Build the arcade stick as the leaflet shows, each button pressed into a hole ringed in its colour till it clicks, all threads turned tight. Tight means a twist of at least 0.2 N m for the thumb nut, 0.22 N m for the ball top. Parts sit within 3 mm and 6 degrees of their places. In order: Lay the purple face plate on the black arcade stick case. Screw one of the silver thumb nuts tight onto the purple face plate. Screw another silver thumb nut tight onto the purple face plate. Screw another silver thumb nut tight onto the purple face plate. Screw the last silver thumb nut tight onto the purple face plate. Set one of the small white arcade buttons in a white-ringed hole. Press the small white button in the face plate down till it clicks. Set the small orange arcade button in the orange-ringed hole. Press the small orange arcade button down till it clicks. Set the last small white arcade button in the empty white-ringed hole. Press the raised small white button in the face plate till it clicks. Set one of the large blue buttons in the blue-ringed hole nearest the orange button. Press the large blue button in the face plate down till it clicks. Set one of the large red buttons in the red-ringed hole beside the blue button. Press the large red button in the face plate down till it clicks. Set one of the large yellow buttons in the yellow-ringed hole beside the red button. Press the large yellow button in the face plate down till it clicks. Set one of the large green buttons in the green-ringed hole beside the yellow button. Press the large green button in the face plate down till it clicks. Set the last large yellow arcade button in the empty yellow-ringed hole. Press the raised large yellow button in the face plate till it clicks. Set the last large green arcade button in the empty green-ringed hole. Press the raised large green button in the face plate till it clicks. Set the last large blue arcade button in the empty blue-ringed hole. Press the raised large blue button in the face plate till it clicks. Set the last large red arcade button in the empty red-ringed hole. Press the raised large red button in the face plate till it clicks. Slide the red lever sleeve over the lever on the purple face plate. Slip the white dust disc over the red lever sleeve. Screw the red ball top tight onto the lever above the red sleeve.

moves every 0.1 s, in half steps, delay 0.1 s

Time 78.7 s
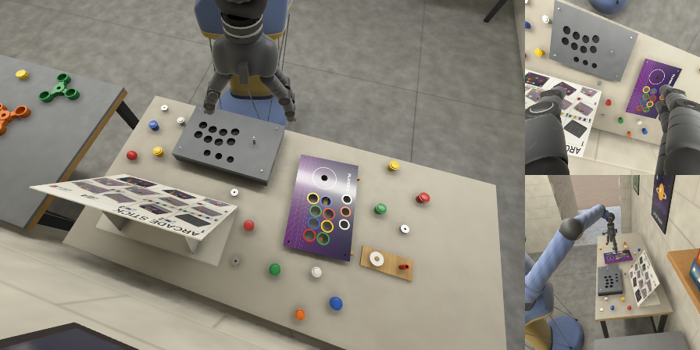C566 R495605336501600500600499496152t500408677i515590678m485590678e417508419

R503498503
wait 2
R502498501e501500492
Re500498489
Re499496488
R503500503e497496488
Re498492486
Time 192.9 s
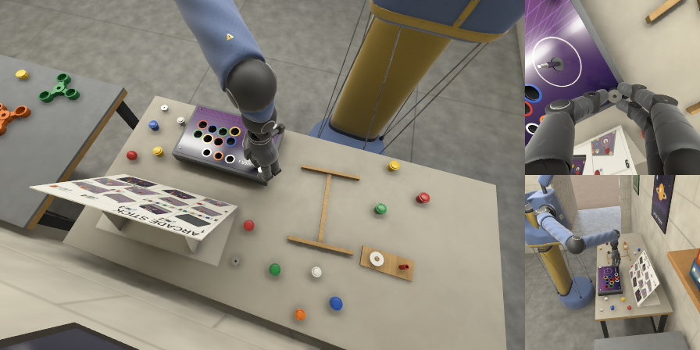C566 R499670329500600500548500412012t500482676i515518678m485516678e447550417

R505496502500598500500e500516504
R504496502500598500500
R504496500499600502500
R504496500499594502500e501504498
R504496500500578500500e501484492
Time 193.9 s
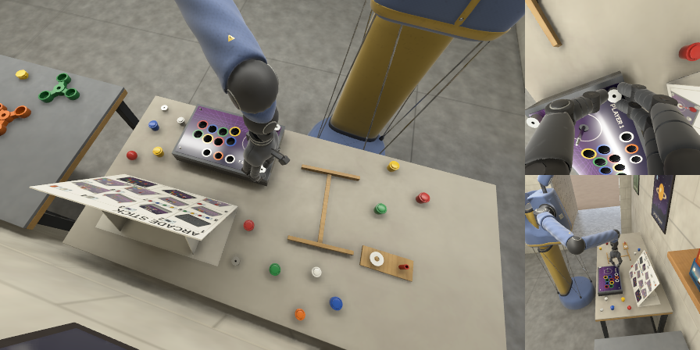C566 R500670329500600500433500426012t500482676i515517678m485516678e448550417

R502496501500496500500t500504499i500497499m500496499
R502494501500488500500t500501500i500499500m500499500
R502494501500470500500t500499500i500501500m500501500
R502494501500452500500t500498500i500503500m500503500
R502494501500428500500t500497500i500504500m500504500e500486496
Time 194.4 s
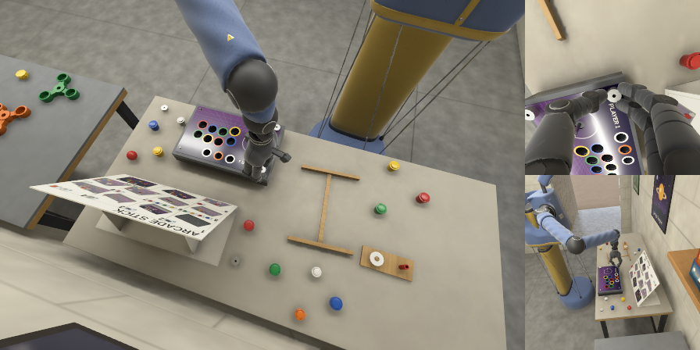C566 R500670329500600500450500414016t500479676i515519678m485517678e448550417

R501494503500412500500t500495500i500505500m500507500
R499496502500404500500t500494500m500507500
R500496500500402500500t500497500m500504500e501488498
R502498501500402500500
R502496501500402500500i500501500e502486496
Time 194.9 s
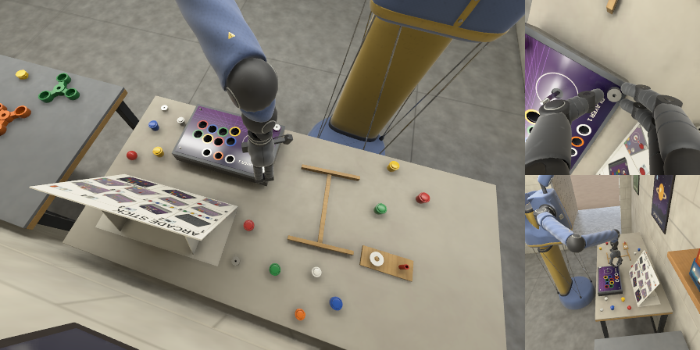C566 R499669329500600500532500405028t500474676i515524678m485525678e448545416

R502500501500402500500
R501496498500400500500e500482496
R502498501500402500500
R500494500500402500500
R501494498500402500500e501480492
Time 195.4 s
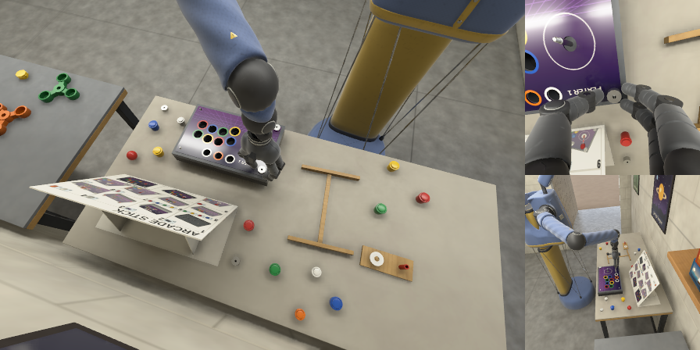C566 R499669329500600500594500466028t500474676i515525678m485525678e448542415

R503498499500402500500
R503496497500402500500
R503498499500402500500e503488493
R503496499500402500500
R504496502500402500500
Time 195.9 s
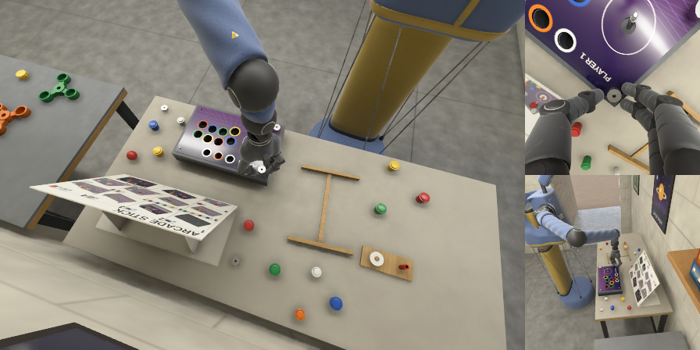C566 R499669328500600500585500553028t500474676i515525678m485525678e449537412

R504496500500402500500e504484491
R504496500500402500500
R505496498500402500500
R505500502500402500500e503482493
R504496502500402500500
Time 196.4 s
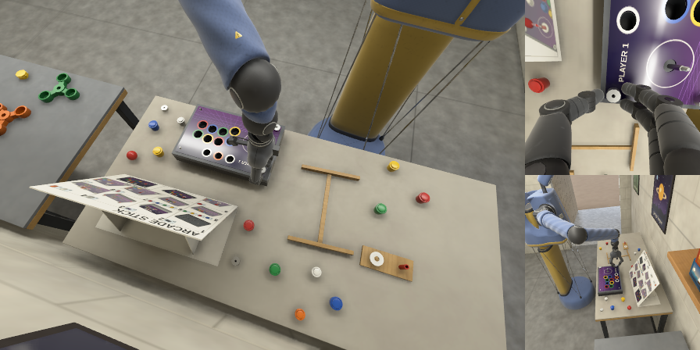C566 R500670328500600500512500599028t500474676i515525678m485525678e450532410

R504496502500400500500
R505498502501398498500e506484492
R505496502501398498500
R504494502500398500500
R504494502500396500500e503478493
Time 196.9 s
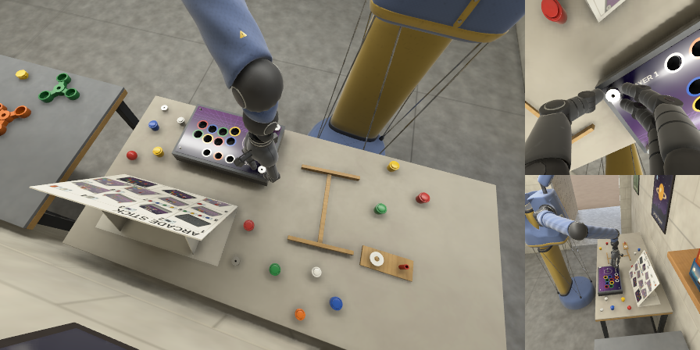C566 R500669328500600500427500569028t500474676i515525678m485525678e452527407

R505498504500398500500
R503498503500398500500e507476490
R502500505501396498500
R503496503501408498500e503492497
R504500502500424500500e495514506
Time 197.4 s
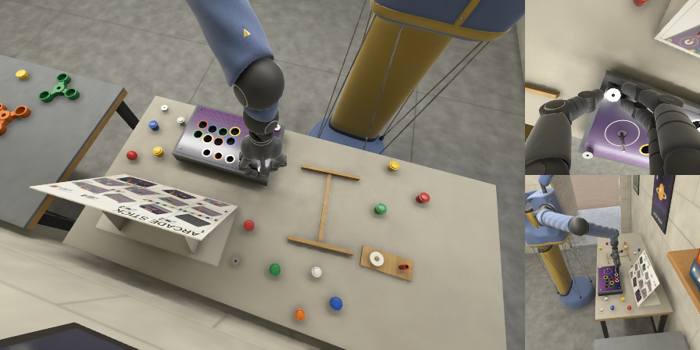C566 R500670329500600500401500485028t500474676i515525678m485525678e453521405

R501502503500450500500
R501500503500476500500
hold
hold
hold
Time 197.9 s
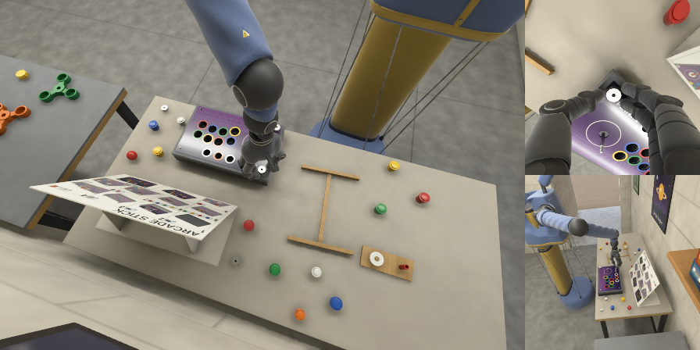C566 R500670329500600500407500462028t500474676i515525678m485525678e453523405

R504496500500504500500t500508500i500494500m500494500
R504496500500506500500t500510500
R504498500500506500500t500505500i500494500m500494500
R504498500500512500500t500499500i500494500m500494500
R504498500499532502500t500503499i500498499m500498499e490534513
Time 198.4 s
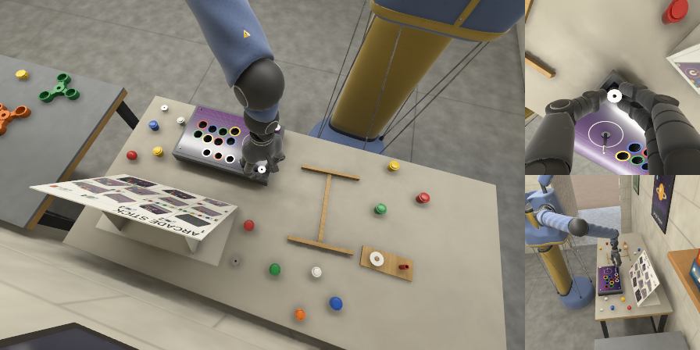C566 R501670329500600500405500468017t500480677i515519679m485519679e453523405

R504498500499556502500t500507498i500496498m500497498e482550525
R502498501500580500500t500510497i500494497m500494497
R501496498500594500500m500493497
R503496499499598502500t500508497i500494498
R501496498499602502500m500494498
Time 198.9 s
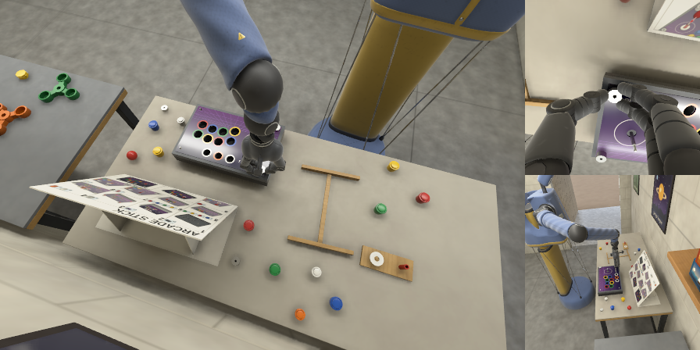C566 R501670328500600500407500537012t500482676i515518678m485517677e450533409

R500496500500602500500e496522509
R500496500500602500500
R500496500499602502500
R500496500499602502500
R499496502500602500500
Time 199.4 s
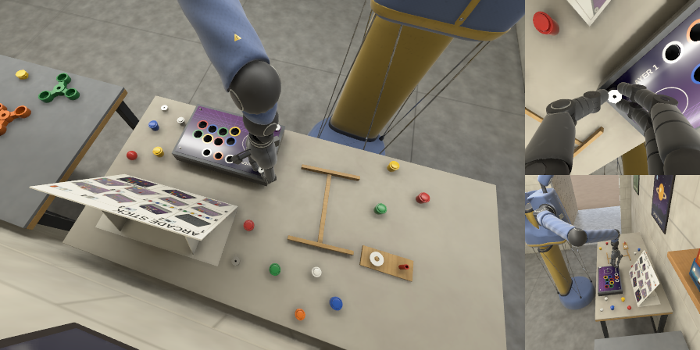C566 R500670328500600499474501597012t500482676i515517678m485517677e449538412

R499496502502600501500
R499496502502594501500e500492496
R501496503499590502500
R501496503499594502500
R500496504500598500500e497518507
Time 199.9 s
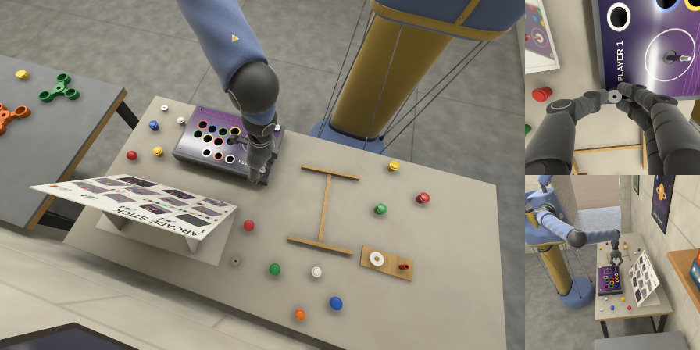C566 R499670328500600499557501582012t500482676i515517678m485517677e449540413

R500496504500602500500
R502496505500600500500
R502496505500602500500e498516505
R503496503502600501500
R503494503502602501500
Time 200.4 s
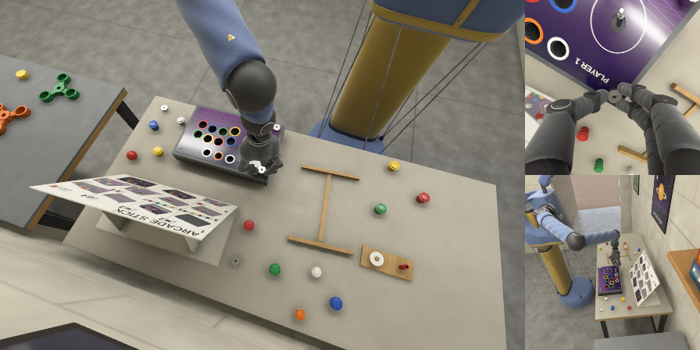C566 R499670329500600499599500514012t500482676i515517678m485517677e448543415

R503496503499602502500
R505496504499600502500e498518510
R505496504500596500500
R505496502500598500500e500514504
R505496502500596500500
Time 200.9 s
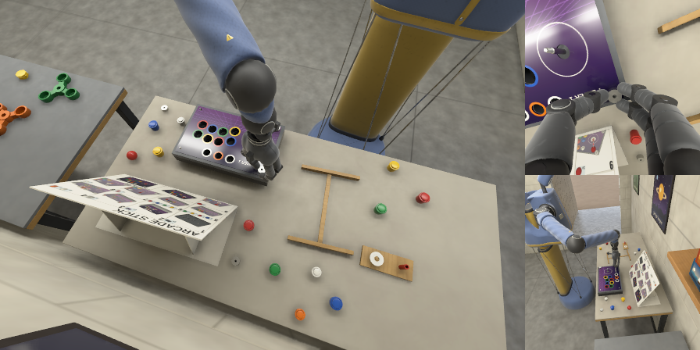C566 R499670329500600500572500431012t500482676i515517678m485517677e448548417

R505496502500598500500
R505496502500598500500e500516504
R506496501499596502500
R506496501499596502500e500508500
R504496500500596500500
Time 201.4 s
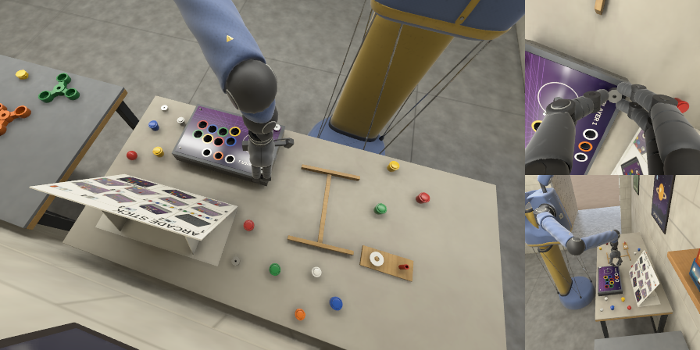C566 R500670330500600499483499401012t500482676i515517678m485517677e448552418

R504494500500590500500e500502500
R504496500500574500500
R504496500500548500500t500509496m500495499
R503494499500524500500
hold
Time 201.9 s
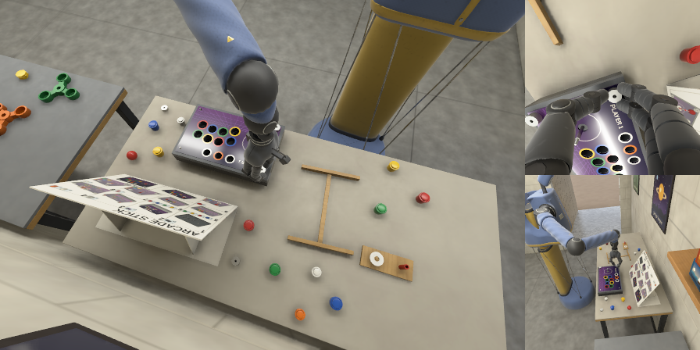C566 R500670329500600500433500426012t500482676i515517678m485517678e448553418

R502496501
hold
R502494501500496500500t500505498i500497499m500498499e500496500
R502494501500494500500t500499500i500499500m500499500e500494500
R502492501500482500500t500498500i500502500m500502500e500496500
R502492501500462500500t500498500i500503500m500503500e498484499
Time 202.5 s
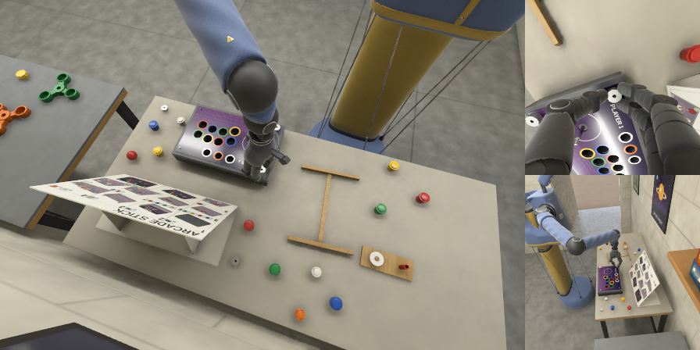C566 R500670329500600500438500422015t500480677i515518678m485518678e448552417

R502492501500440500500t500497500i500504500m500504500e500462489
R500494500500426500500t500495500i500505500m500506500e501462492
R500494500500420500500m500505500
R501498503500412500500t500497500
R501500503500406500500m500501500e499490497
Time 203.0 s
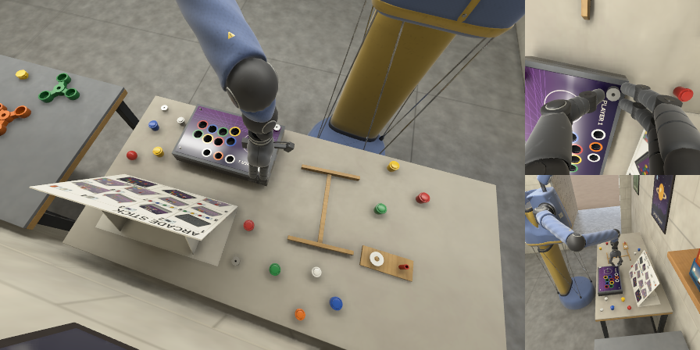C566 R500670329500600500499500400027t500475677i515524678m485524678e448545415

R500496500500402500500
R502496501500400500500e501484494
R500494500500402500500
R500496500500402500500
R503494499500402500500e501486494
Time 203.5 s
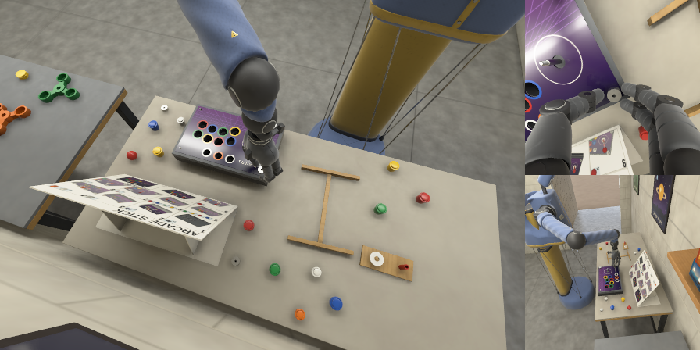C566 R499669329500600499577500437028t500474677i515524678m485525678e448541414

R503498499500404500500
R503498499500408500500
R502500501500408500500
R501494498500406500500
R503496499500402500500
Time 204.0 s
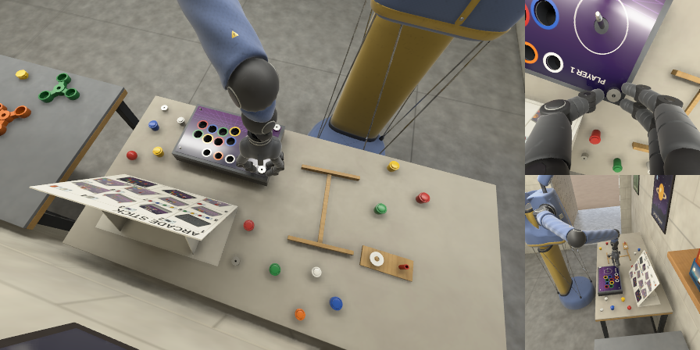C566 R499669328500600499598500518028t500474677i515524678m485525678e449538413

R504498500500402500500
R504498500500402500500e504484491
R504496500500402500500
R504496500500402500500
R504496502500402500500e503484493
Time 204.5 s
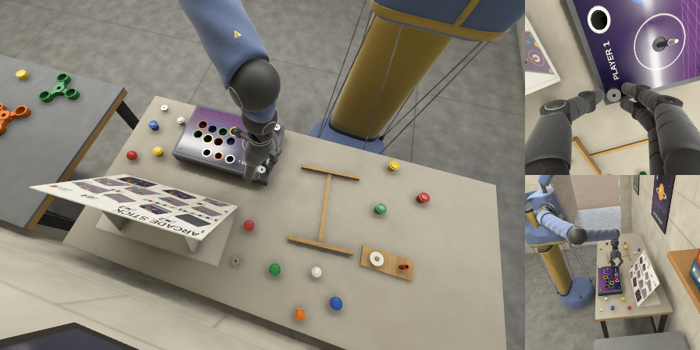C566 R500669328500600500547500588028t500474677i515524678m485525678e450534411

R504496500500402500500
R504496500500402500500e504478491
R505500502500400500500
R505496502500396500500
R505496502500396500500e507480490
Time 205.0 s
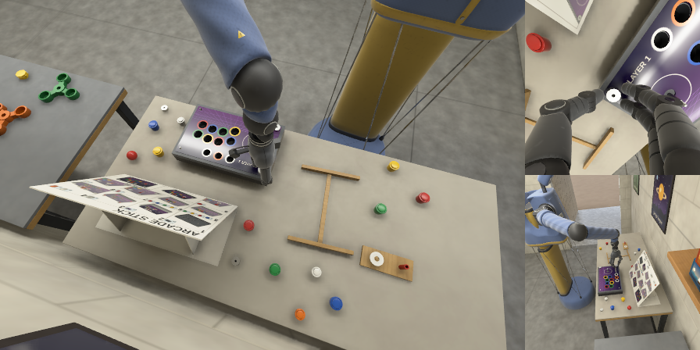C566 R500669328500600500459500591028t500474677i515524678m485525678e451528408

R503496503500396500500
R504496502501396498500
R503496503501398498500e506480492
R505498504500398500500
R505496502500398500500
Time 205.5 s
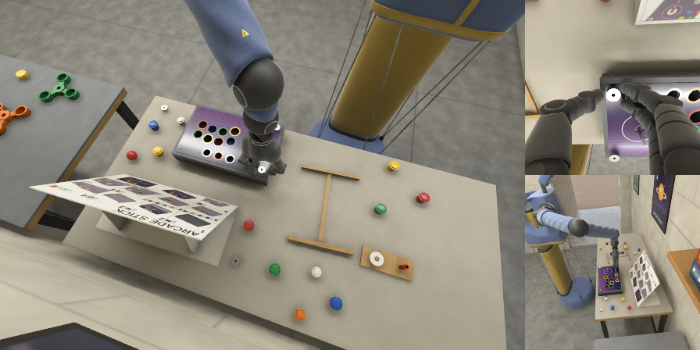C566 R500669329500600500402500521028t500474677i515524678m485525678e453522405

R505498504500404500500
R501500503500422500500e494518508
R501502503500446500500e489536515
R501502503
R502498501500494500500
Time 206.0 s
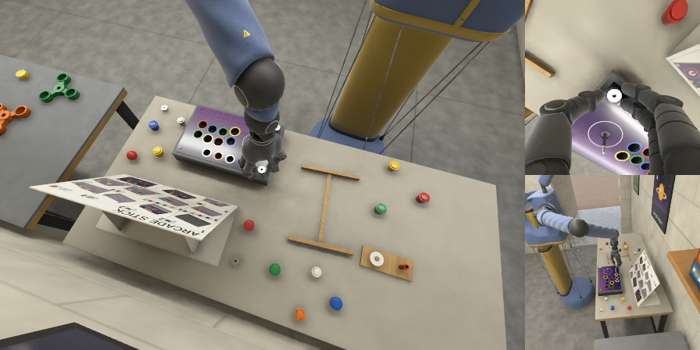C566 R500670329500600500407500462028t500474677i515524678m485525678e452524406

hold
hold
R504498502500502500500t500508500i500495500m500492500
R502498501500504500500t500510500m500490500
R502498501500508500500t500505500i500495500m500495500
